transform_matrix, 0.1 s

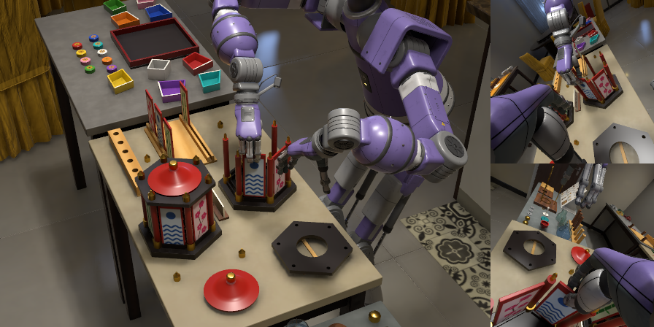R 446 127 132, -2 2 -100, 40 91 1, 0, tips 17 43 124, 22 58 125, 5 57 123, -10 40 66. L 415 364 223, 0 0 -100, -36 93 0, 96, tips 15 12 123, 21 -106 124, 4 -106 125, -13 -107 122. Base. Camera 1036 1502 1270, -30 -73 -61, -92 39 -2
right matrix: -0.914 0.405 -0.017 0.446 0.404 0.914 0.017 0.127 0.022 0.008 -1.000 0.132; gripper: 0.000; thumb: 0.017 0.043 0.124; index: 0.022 0.058 0.125; middle: 0.005 0.057 0.123; ring: -0.010 0.040 0.066
left matrix: -0.935 -0.355 0.004 0.415 -0.355 0.935 0.000 0.364 -0.003 -0.002 -1.000 0.223; gripper: 0.096; thumb: 0.015 0.012 0.123; index: 0.021 -0.106 0.124; middle: 0.004 -0.106 0.125; ring: -0.013 -0.107 0.122
base: 0.000 0.000 0.000

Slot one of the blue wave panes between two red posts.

right matrix: -0.914 0.405 -0.018 0.446 0.405 0.914 0.017 0.127 0.023 0.008 -1.000 0.121; thumb: 0.016 0.056 0.118; index: 0.021 0.052 0.123; middle: 0.005 0.050 0.120
left matrix: -0.935 -0.355 0.003 0.415 -0.355 0.935 -0.001 0.364 -0.003 -0.002 -1.000 0.223
